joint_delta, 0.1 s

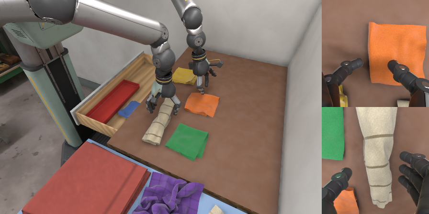R joints 102 -1 -128 73 -57 22 -21, 586 -9 869, 0 -1 -100, -99 -14 0, 78, tips 0 -49 145, 23 47 147, 0 47 147, -23 47 147. L joints 98 26 -123 76 -53 0 -126, 690 209 865, 29 1 -96, 2 -100 -1, 40, tips 0 30 145, 23 -99 133, 0 -28 147, -23 -101 131. Torso joints 739. Base. Camera 844 -506 1429, -34 63 -70, 89 46 -2

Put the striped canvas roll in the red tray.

R494500498498503496500491t500505500i500495500m500495500r500495500 L500500500500500500500501t500500500i500496496m500500500r500498499 B500500500
